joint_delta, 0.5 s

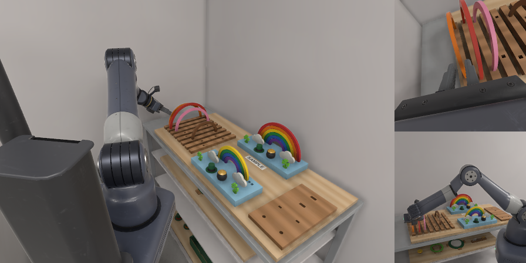R joints -21 63 59 118 -57 106, 716 81 119, 51 -59 -62, -75 -66 0, 22. Torso joints 533. Base. Camera -393 -279 640, 86 15 -49, 17 -99 -1

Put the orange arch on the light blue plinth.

R506506496496508497500
